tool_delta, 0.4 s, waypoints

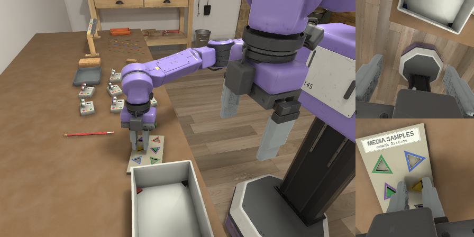R -105 479 484, -2 99 -13, -100 -1 4, 24. L 114 221 263, 0 100 0, -35 0 94, 94. Camera 520, 1 61 79, 100 -2 0

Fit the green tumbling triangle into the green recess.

R493462496499486533500 L500500500
